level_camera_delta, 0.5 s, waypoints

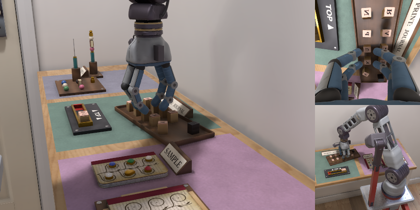R -21 240 763, 0 100 -1, 87 1 49, 27, tips 18 -21 146, 18 22 147, -18 21 147, -18 -21 147. Camera 288, 0 30 95, 100 1 0

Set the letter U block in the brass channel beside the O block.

R499517500500501500499t500499500i500500499m500499500r500501500
